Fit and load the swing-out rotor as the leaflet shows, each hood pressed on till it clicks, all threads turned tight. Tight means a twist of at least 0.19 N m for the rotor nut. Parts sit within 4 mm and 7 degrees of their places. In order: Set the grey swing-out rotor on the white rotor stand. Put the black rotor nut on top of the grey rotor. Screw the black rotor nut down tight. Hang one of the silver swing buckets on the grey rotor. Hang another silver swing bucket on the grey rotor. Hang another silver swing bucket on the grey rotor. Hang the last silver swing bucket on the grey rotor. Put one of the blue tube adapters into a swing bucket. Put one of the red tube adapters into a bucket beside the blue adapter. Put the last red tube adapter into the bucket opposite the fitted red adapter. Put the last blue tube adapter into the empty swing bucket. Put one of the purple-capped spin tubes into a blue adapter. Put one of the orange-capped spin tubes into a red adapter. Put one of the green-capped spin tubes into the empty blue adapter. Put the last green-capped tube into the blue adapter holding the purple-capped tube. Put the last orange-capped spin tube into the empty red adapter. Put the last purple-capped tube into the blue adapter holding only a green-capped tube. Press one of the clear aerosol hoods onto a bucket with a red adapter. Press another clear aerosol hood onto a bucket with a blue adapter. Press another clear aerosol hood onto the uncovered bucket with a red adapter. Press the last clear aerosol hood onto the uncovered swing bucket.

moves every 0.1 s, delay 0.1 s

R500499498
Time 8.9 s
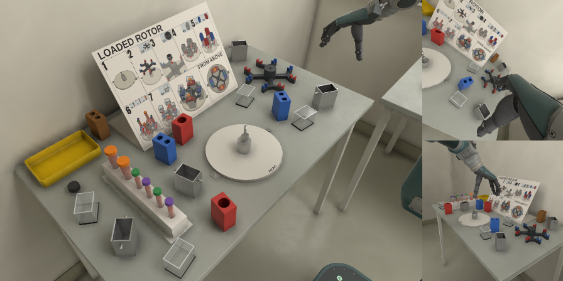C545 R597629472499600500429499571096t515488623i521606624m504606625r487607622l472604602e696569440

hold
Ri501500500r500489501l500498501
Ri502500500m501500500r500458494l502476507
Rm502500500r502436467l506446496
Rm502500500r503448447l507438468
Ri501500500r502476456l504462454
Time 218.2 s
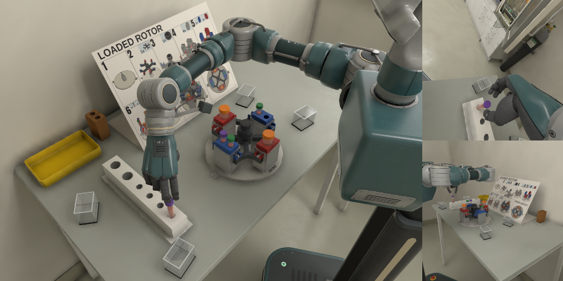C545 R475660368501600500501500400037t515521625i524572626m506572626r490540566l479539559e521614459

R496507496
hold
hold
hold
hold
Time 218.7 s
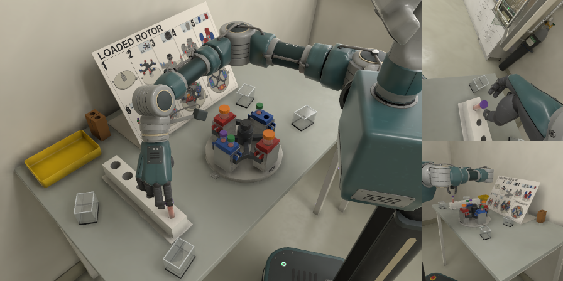C545 R473663367500600500500500400037t515521625i524572626m506572626r490540566l479539559e519615456

R501504499
R501508500t500504500i500497500m500496500
R502513500500501500500t500507500i500494500m500494500
R501516500m500494500e501506501
R501515499t500506500i500494500m500494500e500506499
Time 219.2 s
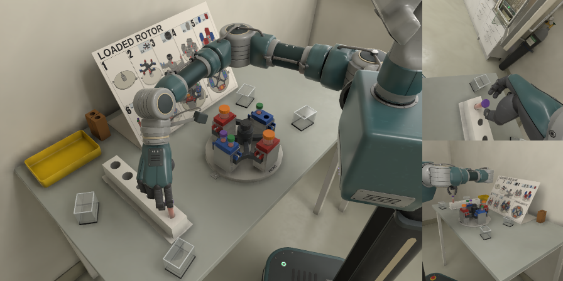C545 R473666367500600500500500400030t515524625i524570626m506569626r490540566l479539559e519617456

R501510499t500506500i500494500m500494500e501504501
Ri500494500m500494500
R501501499t500506500i500494500m500494500
Rt500503499i500498499m500498499
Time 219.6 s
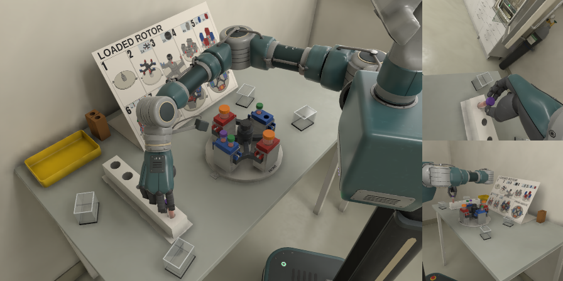C545 R473670367500600500499500400017t515530625i524563626m506562626r490540566l479539559e520619457

Rt501508498i499497499m500497498r500500499
R501498499t501512496i499496498m500496497r500500497l500500497
R501491499t501513496i499494498m500495497l501500497
R501481499t501513496i499493498m500493497r500500497
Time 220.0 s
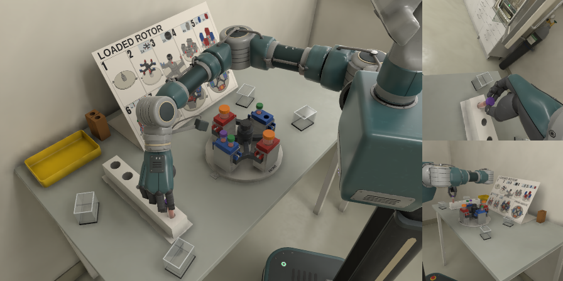C545 R473670367500600500499500400015t515531625i524562626m506561626r490540565l478539559e519618457

R501470499r500500497l501501498
R501462499l500500498
R503456502500501500500m500494498r500500497l500500498e502478503
R508453508500502500500r500500497l500500498e506474508
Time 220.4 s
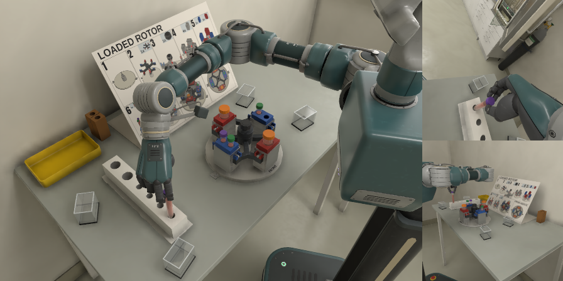C545 R473656367500600500499500400014t515532624i524562626m506561625r490540561l479540555e520611457

R519452520500504500500e517475522
R530456532500506500500r500501498l500501498e528480534
R538464542500508500500e539483542
R542474546501508500500e546490544
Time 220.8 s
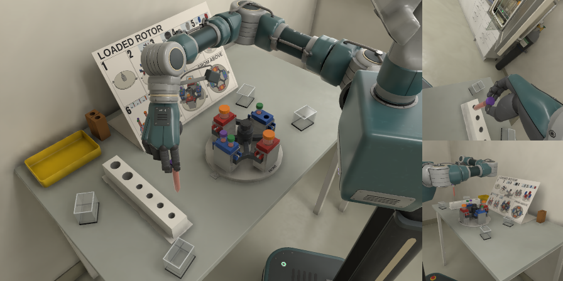C545 R482637378499600499492499400014t515532624i524562626m506561626r491541558l479540553e531601471

R543482548501508500500r499501498l500501499e552496543
R543487548500509499500e557501540
R544491549500510499500e564504537
R545494549500510499500r500502499e569507532
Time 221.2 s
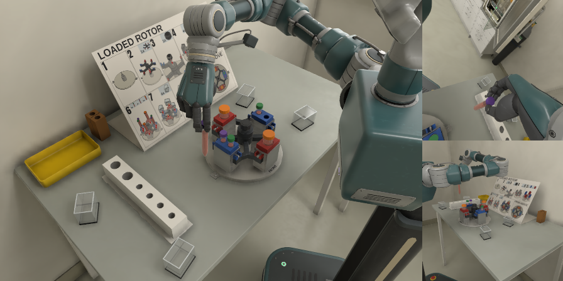C545 R498630397499600499481499402014t515532624i524562626m506561626r490541557l478541551e549600484

R545496549501510499500
R545498550501509499500
R545500550500509499500
R545502550500509499500
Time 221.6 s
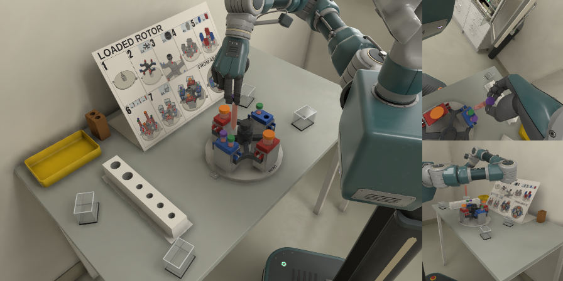C545 R517628418499600500467499406014t515532624i524562626m506561626r490543556l478542551e579604495

R544506549501508499500
R542511547501507499500
R534520538500505499500
R525527527500504499500
